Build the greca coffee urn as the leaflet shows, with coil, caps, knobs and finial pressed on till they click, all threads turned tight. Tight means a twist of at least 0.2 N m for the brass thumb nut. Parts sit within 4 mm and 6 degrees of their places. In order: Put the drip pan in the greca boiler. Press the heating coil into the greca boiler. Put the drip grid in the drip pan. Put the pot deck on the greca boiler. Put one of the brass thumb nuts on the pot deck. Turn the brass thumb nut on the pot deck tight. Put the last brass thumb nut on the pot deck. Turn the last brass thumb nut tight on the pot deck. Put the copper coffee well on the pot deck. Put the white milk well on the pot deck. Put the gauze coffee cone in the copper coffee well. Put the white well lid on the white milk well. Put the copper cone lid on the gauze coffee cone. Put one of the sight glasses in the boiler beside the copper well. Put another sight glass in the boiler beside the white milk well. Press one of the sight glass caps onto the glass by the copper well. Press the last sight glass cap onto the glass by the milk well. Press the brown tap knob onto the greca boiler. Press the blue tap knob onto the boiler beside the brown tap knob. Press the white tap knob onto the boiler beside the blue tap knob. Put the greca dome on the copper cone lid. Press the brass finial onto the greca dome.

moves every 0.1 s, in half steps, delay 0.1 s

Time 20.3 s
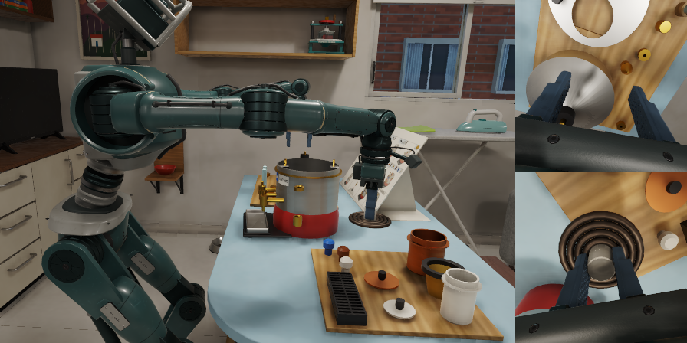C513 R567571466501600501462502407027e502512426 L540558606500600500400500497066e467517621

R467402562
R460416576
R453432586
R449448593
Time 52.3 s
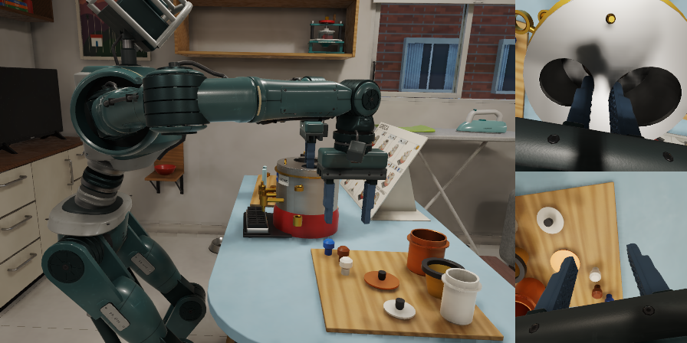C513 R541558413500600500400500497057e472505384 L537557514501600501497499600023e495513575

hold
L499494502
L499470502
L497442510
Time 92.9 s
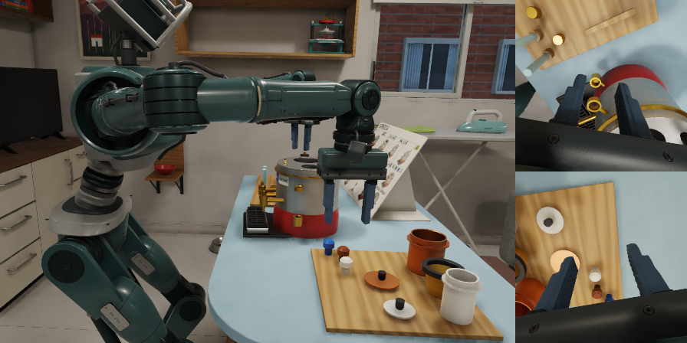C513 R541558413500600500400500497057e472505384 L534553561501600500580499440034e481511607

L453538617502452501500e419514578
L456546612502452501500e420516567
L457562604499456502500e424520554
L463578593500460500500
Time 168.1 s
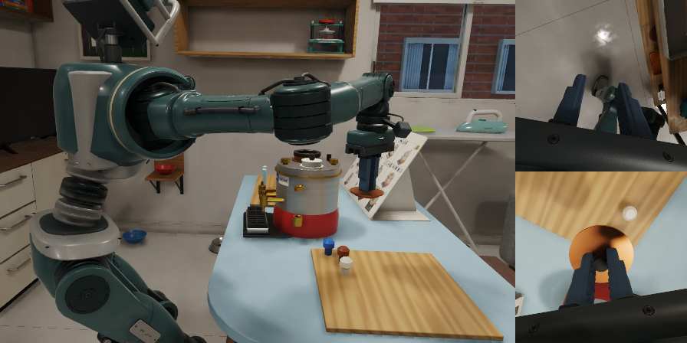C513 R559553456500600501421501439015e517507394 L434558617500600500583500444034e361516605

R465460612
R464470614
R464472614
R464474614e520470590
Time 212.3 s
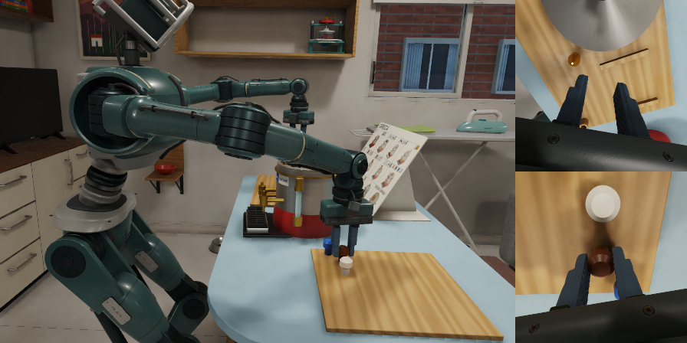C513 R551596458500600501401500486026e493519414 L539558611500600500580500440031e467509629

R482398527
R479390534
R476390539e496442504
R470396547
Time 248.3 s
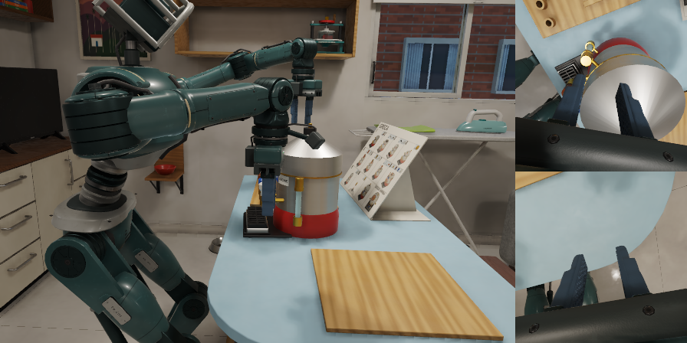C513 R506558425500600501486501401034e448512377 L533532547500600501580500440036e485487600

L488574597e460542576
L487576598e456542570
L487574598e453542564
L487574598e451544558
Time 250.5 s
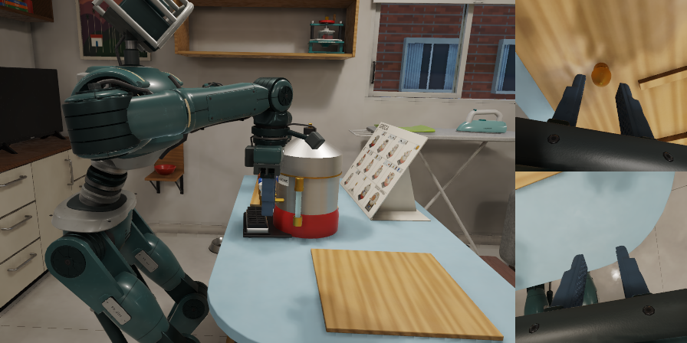C513 R506558425500600500486500401034e448512377 L524590612500600500580500440036e456515635

L500544500e511506496
L500536500
L502518501
hold
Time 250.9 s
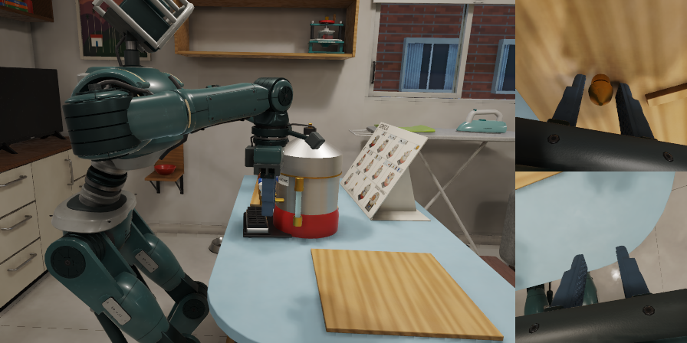C513 R506558425500600500486500401034e448513377 L524599612500600500580500440036e458517634

L500500500
L500500500500500500479
L500500500
hold
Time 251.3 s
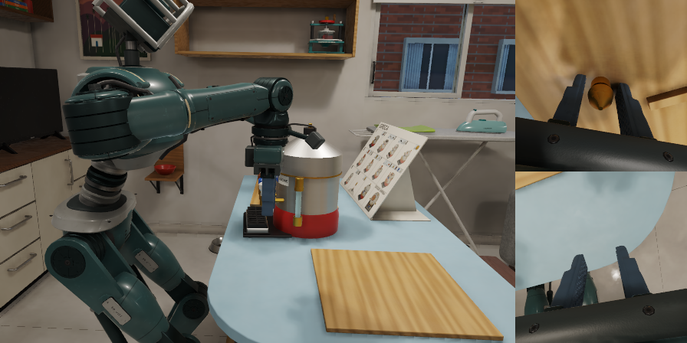C513 R506558425500600500486500401034e448513377 L524600612500600500580500440030e458517634

hold
hold
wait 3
L502474492
L503450477
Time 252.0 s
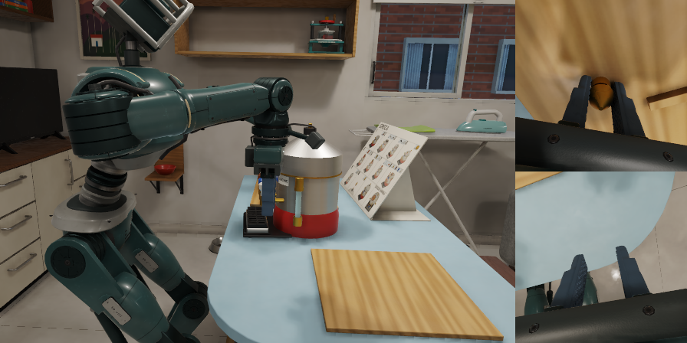C513 R506558425500600500486500401034e448513377 L524600612499600500580500440024e459517634

L507432450
L511426423
L513422411e532470480
L512422408e540466473
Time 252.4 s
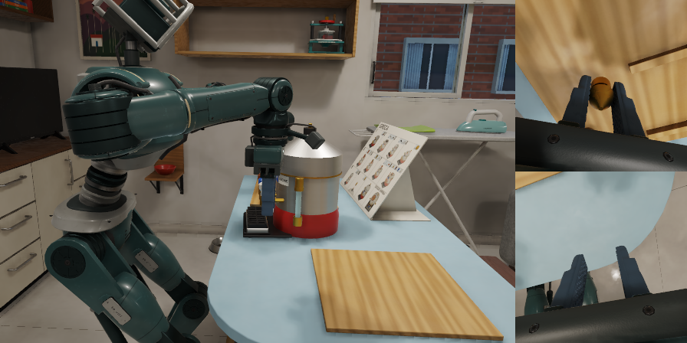C513 R506558425500600500486500401034e448513377 L526587602500600500580500440024e460513633

L512422408e539464470
L512424408
L513422406
L511422405
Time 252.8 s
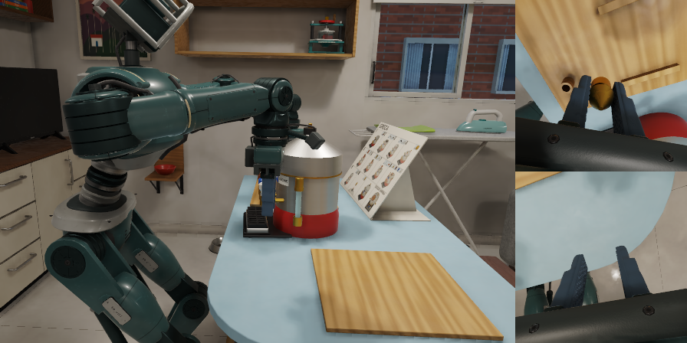C513 R506559425500600500486500401034e448513377 L528570582500600501580501440024e469506626

L512424408
L511424410e541458444
L512424408e539456439
L512422408e537458434
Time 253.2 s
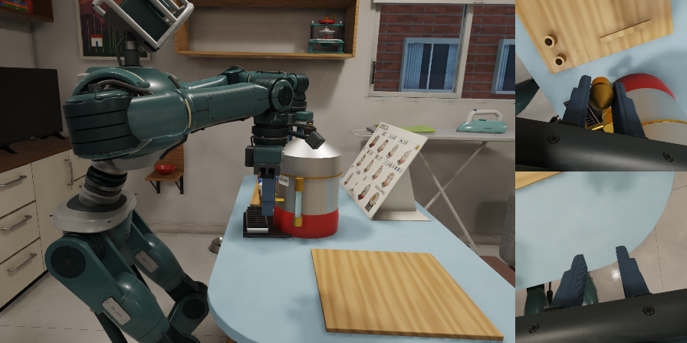C513 R506558425500600500486500401034e448513377 L531553562500600501580501440024e479498615

L512424408e534460427
L512424408e529460423
L511424410e525462419
L511424410e520462414
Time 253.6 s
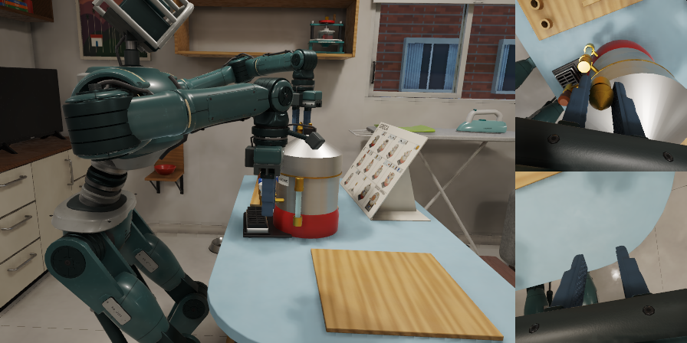C513 R506559425500600500486500401034e448513377 L534536542500600501580501440024e487489599

L512426412e516466410
L512434417e510470409
L509472437
L505506462
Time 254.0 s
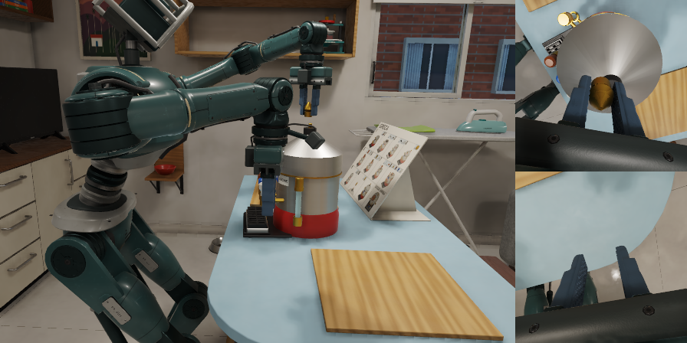C513 R506559425500600500486500401034e448512377 L536520523500600501580501440024e491481579

L503516486
hold
hold
L500500500
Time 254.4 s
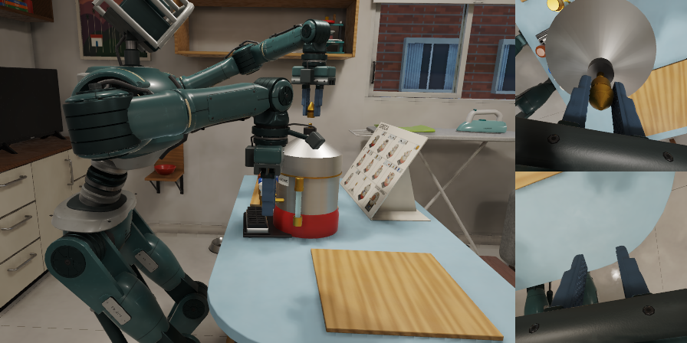C513 R506558425500600500486500401034e448512377 L537521518500600501580501440024e492482575

L500502500
L500512500
L500522500
L499522502
L499516502
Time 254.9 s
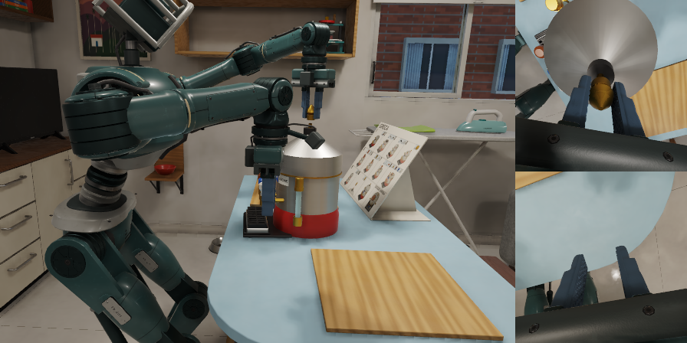C513 R506558425500600500486500401034e448512377 L537524518500600501580501440024e492483575

L500514500
L500514500
L500510500
hold
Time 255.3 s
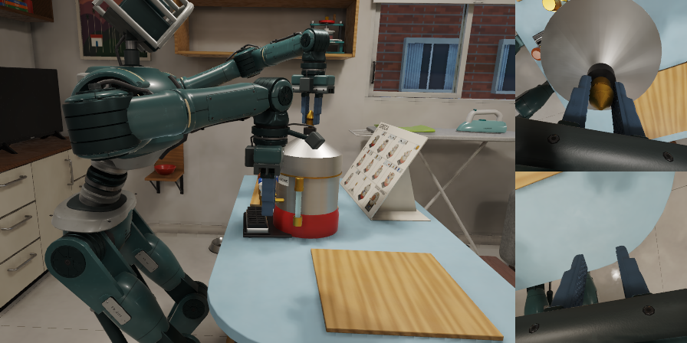C513 R506558425500600500486500401034e448512377 L537527518500600501580501440024e493485577

hold
hold
L500508500
L500518500
L500524500
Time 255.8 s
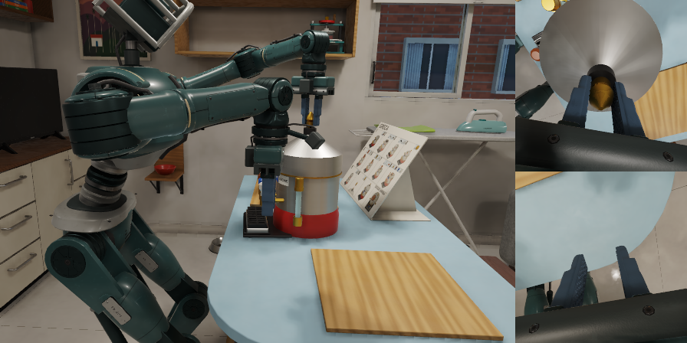C513 R506558425500600500486500401034e448512377 L537528518500600501580501440024e493485577

L500532500
L500532500
hold
L500532500501500503500
hold
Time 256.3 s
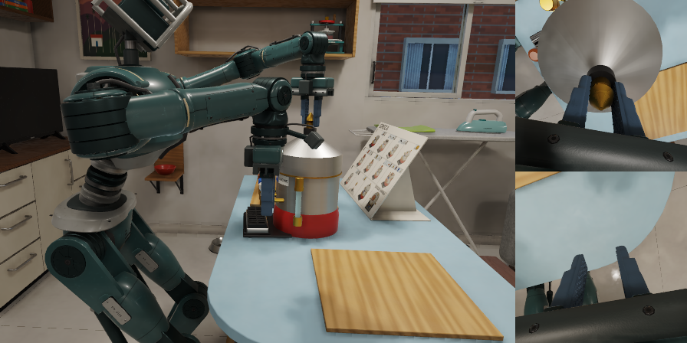C513 R505558425500600500486500401034e448512377 L537529518501600500580499441024e493486577

L500530500
L500516500e500500500
L500502500e497494496
L500498500
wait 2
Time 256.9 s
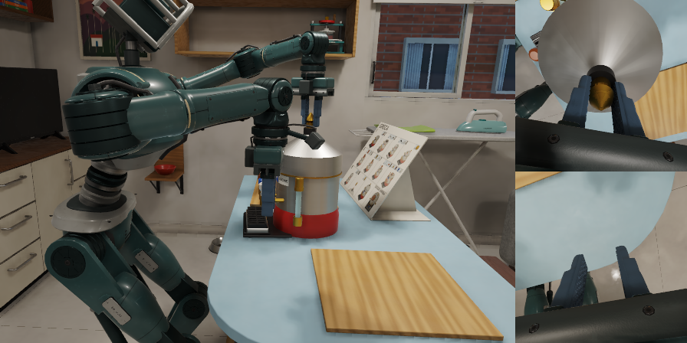C513 R506559425500600500486500401034e448513377 L537529518501600501580500441024e493485577

hold
L500500500500500500510
hold
hold
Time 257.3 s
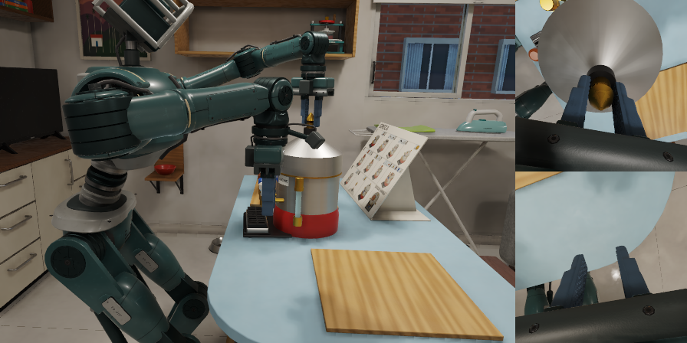C513 R506558425500600500486500401034e448513377 L537529518501600500580500440030e493485577

hold
L498496499
L500474500
L501446503
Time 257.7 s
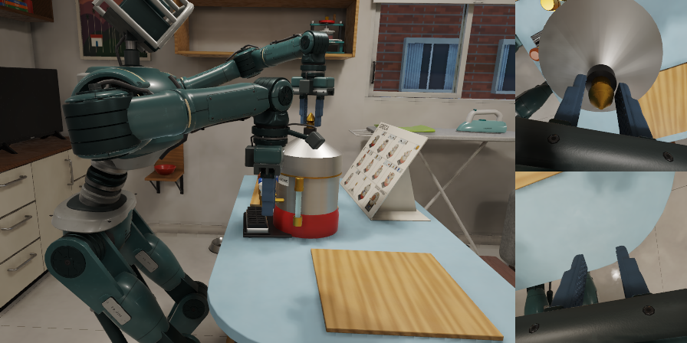C513 R506558425500600500486500401034e448513377 L537528518500600501580500440034e493485577

L499418515
L497408532500500500540e480460499
L496438567500500500540e479472539
L493480599500500500540e479494579
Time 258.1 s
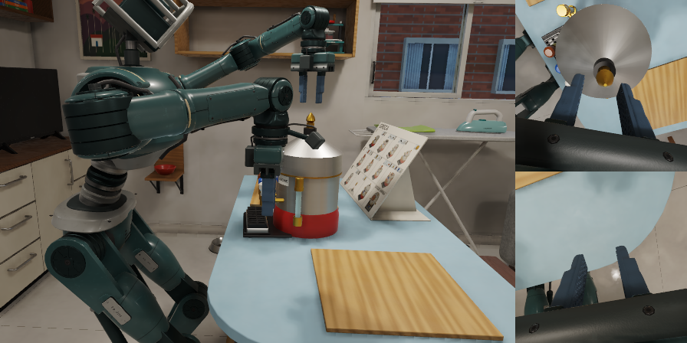C513 R506558425500600500486500401034e448512377 L537513521501600501580500440038e490479576

L492516615499500502540e478514598
L493532617500500500534e475522599
L492540615e471528595
L493540613e465530588
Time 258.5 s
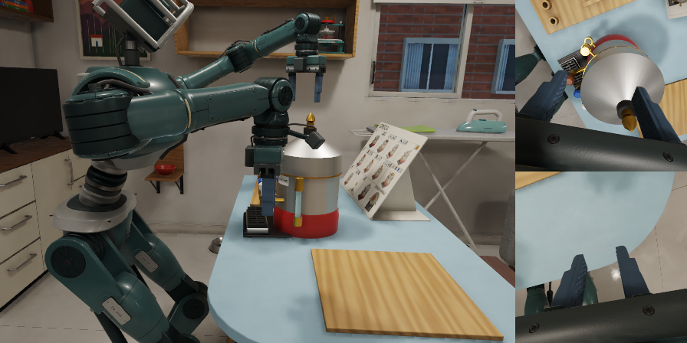C513 R506558425500600501486501401034e448513377 L535514547501600500580500440079e485480595

L493540613e463532580
L492540615e461532574
L493538613e458532566
L493536604e458530557
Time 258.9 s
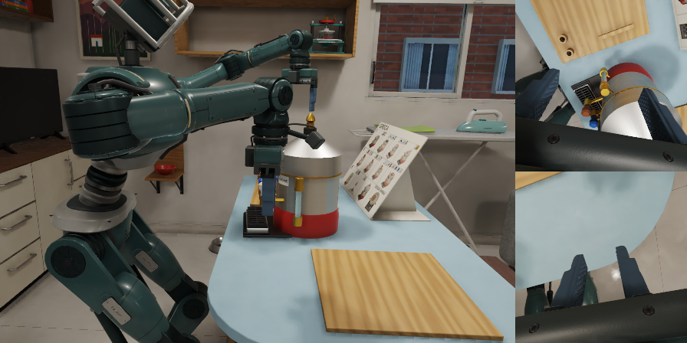C513 R506558425500600501486501401034e448512377 L533523572501600500580499440090e476487613

L495530582e469524540
L496520558
L498510530
hold
